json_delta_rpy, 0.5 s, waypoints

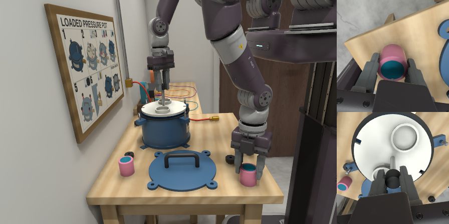R 480 -41 1043, 1 0 -100, -79 -61 -1, 25. L 222 265 859, 0 0 -100, 85 -52 0, 46. Base. Camera 397 799 1243, 8 -94 -34, -100 -6 -7

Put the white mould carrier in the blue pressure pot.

{"right": {"position": {"x": 0.2, "y": 1.0, "z": -68.3}, "grip": 0.01}, "left": {"position": {"x": -0.1, "y": 0.1, "z": 0.1}, "grip": 0.39}}
